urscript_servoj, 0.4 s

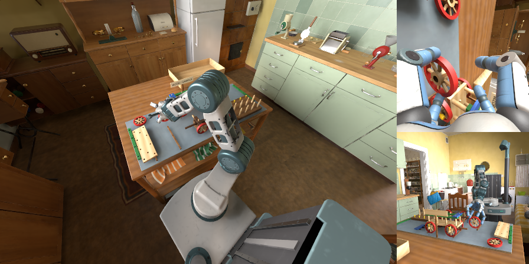R joints 77 -95 24 119 23 -13 67, 638 -124 911, 81 -14 -57, 28 -76 58, 96, tips 0 -68 157, 45 0 156, 0 47 157, -72 0 158. Torso joints 524. Base. Camera -2 114 1489, 47 -40 -79, -65 -76 0
servoj([1.3464, -1.6506, 0.4115, 2.0754, 0.3935, -0.2320, 1.1656])
rq_move(103)
set_thumb([0.000, -0.068, 0.157])
set_index([0.045, 0.000, 0.156])
set_middle([0.000, 0.047, 0.157])
set_ring([-0.072, 0.000, 0.158])
set_torso([0.524])
set_base([0.000, 0.000, 0.0000])

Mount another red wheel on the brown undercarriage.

servoj([1.4454, -1.4891, 0.1943, 2.0439, 0.1724, 0.0166, 0.9424])
rq_move(126)
set_thumb([0.000, -0.057, 0.157])
set_index([0.044, 0.000, 0.156])
set_middle([0.000, 0.046, 0.157])
set_ring([-0.052, 0.000, 0.158])
set_base([0.000, 0.000, -0.0001])
